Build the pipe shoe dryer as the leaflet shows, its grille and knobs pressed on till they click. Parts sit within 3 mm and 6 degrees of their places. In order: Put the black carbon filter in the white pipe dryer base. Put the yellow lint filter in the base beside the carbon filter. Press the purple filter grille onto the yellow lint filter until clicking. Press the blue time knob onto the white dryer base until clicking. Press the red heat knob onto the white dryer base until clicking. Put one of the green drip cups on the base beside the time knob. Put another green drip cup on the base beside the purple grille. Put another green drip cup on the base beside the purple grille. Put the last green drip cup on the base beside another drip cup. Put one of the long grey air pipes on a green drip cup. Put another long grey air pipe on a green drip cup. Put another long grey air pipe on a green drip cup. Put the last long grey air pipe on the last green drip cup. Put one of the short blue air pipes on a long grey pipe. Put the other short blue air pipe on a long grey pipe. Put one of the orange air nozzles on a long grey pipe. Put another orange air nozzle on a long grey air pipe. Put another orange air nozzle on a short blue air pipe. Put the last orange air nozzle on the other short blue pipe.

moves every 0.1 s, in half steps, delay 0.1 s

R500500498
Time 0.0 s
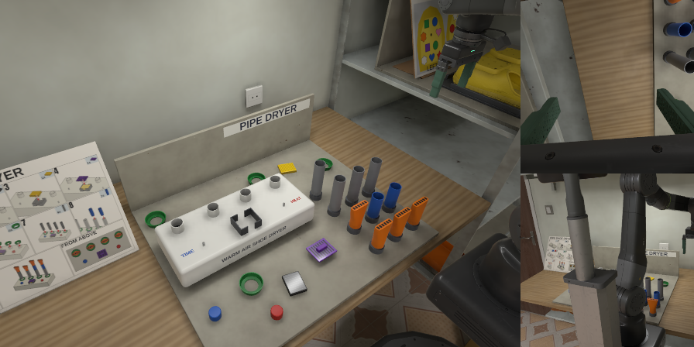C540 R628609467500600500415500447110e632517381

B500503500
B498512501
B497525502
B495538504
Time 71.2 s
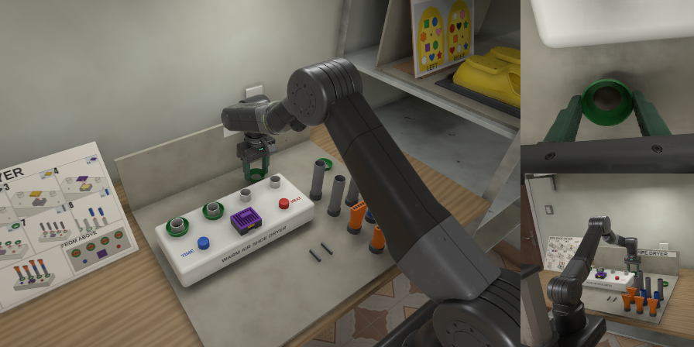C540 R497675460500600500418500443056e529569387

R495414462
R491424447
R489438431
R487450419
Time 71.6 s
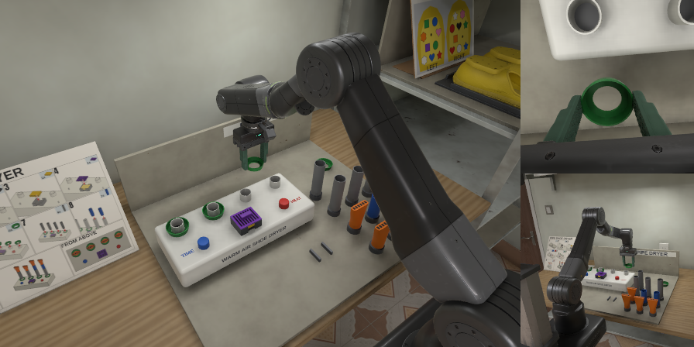C540 R495659449500600500418500443056e532554377

R484462409
R483476403
R487492411
R489508427
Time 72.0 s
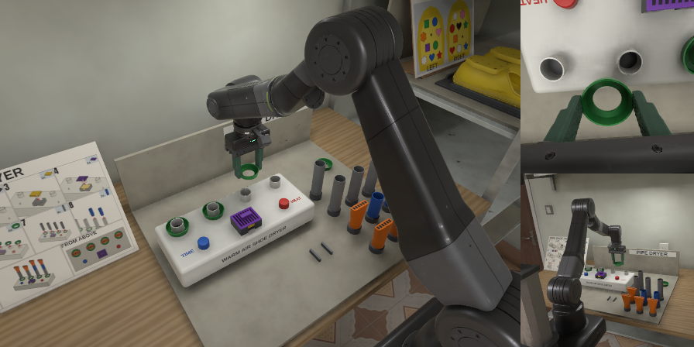C540 R491654429500600500418500443056e532543364

R493522452
R498528476
R502518491
hold
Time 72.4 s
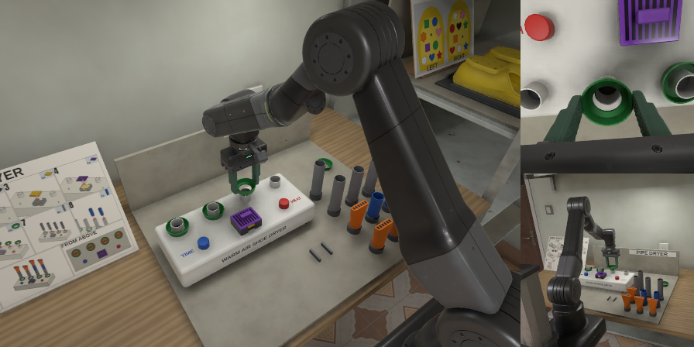C540 R490659423500600499418500443056e531543362

hold
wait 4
R502500500
hold
hold
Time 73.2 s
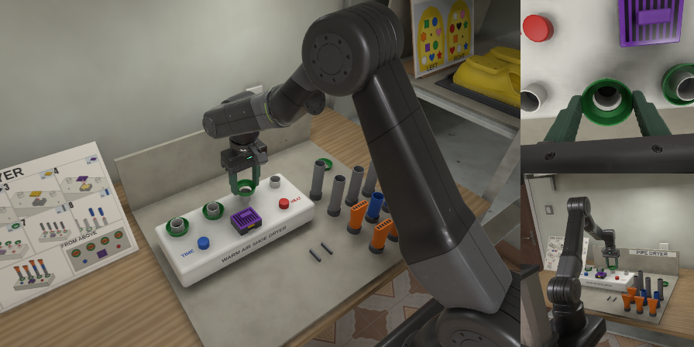C540 R490659423500600499418500443056e531543362

hold
R502500500
R502504500
R502510500
R501510498
R501510498
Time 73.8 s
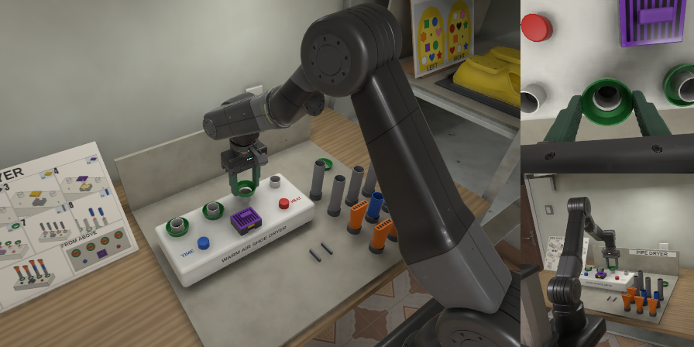C540 R490661423500600499418500443056e530544363

R500510500
R500510500
R502510500
R501510498
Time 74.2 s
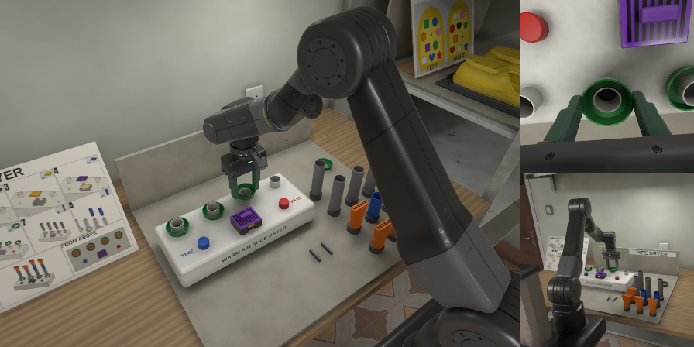C540 R490663423500600499418500443056e529545364

R501510498
R502510500
R502508500
R502508500500500500514
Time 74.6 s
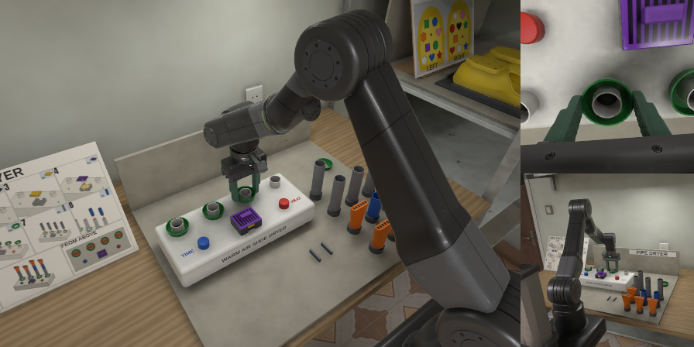C540 R490666423500600499418500443056e529546364

hold
hold
hold
hold
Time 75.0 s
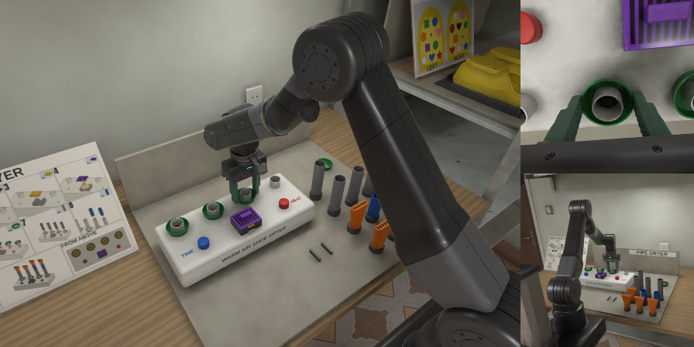C540 R490667423500600499418500443056e528547365

hold
hold
hold
R502478500500500500504
R507456504
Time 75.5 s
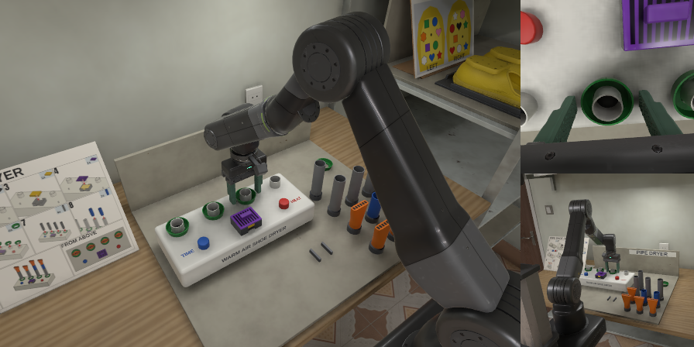C540 R490665423500600499418500443074e529546364

R525448519
R544456537
R563470555
R576484566
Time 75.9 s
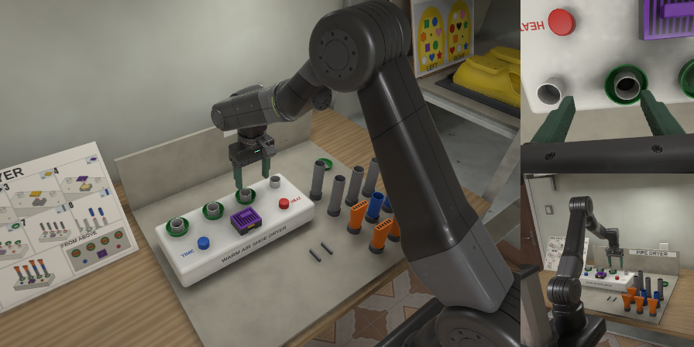C540 R499656431500600499418500443074e536542366

R581496573
R583504573
R583510573
R581514573
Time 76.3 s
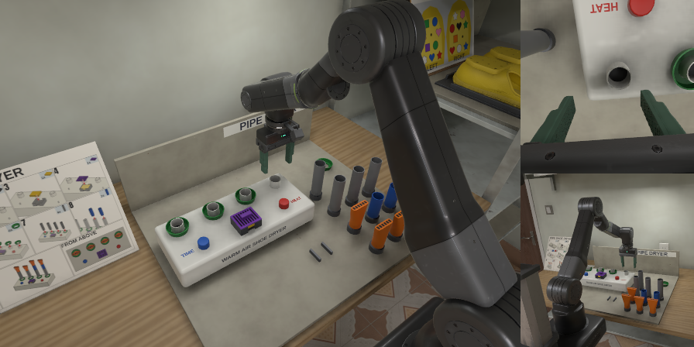C540 R514656445500600499418499443074e541544373

R581516573
R581518571
R580522569
R578524570
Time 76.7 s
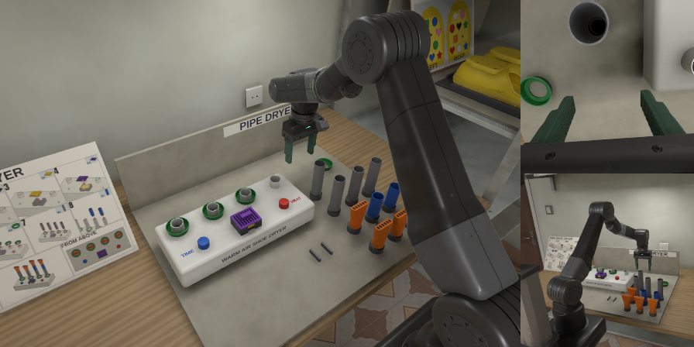C540 R534661463500600499418499443074e551552387

R577530570
R574536567
R563544557
R550546544
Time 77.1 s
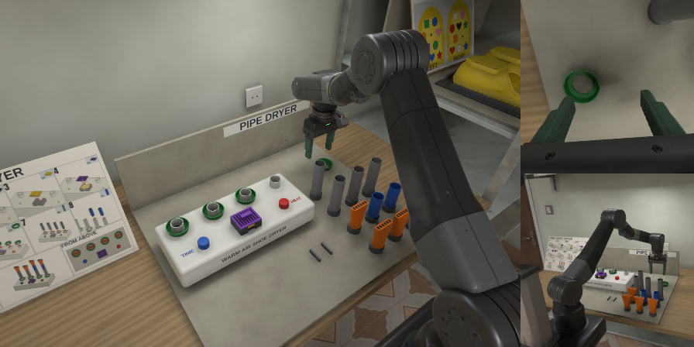C540 R550669478500600499418499443074e558564398

R531544525
R515536511
R505520503502500501500
hold
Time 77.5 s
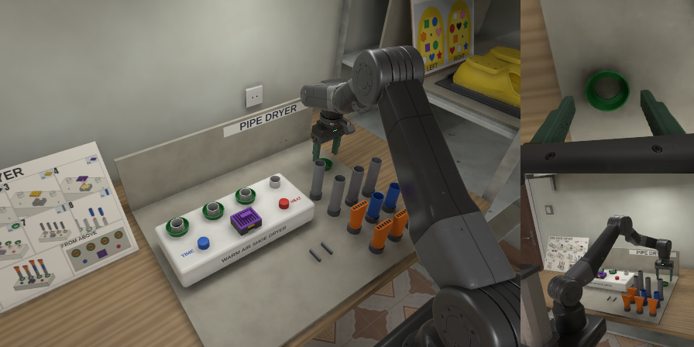C540 R554677482500600499418499443074e560570403

hold
hold
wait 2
R497498497
R497496495
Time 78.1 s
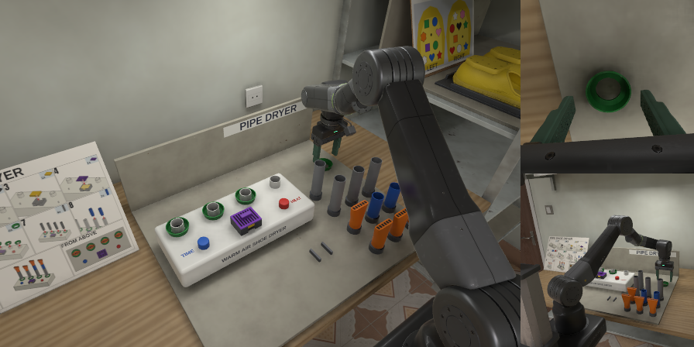C540 R555677482499600500418499443074e560570403

hold
hold
hold
R500516498
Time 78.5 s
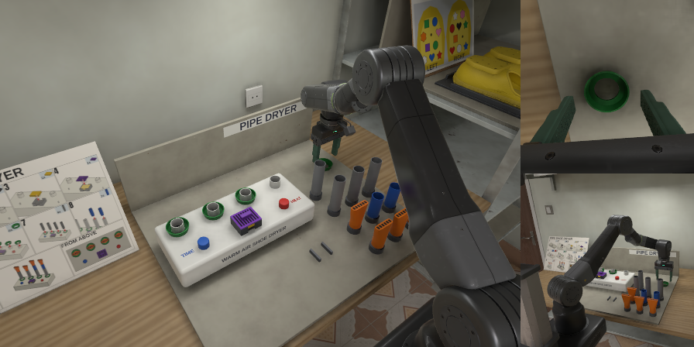C540 R554677481499600500418499443074e559570402

R500532498
R500534498
R500524498
R500512498
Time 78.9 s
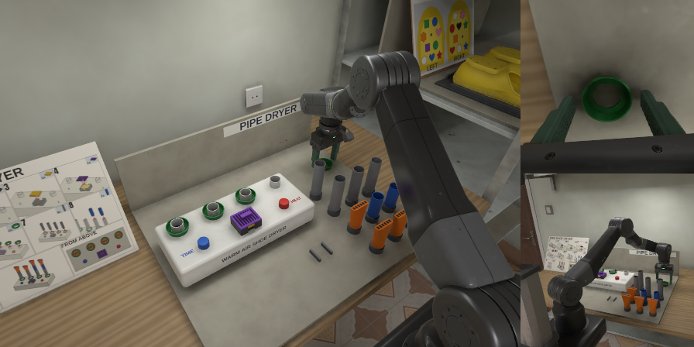C540 R554684481499600499418499443074e559573404

R500502498
hold
R500498498500500500477
R500498498
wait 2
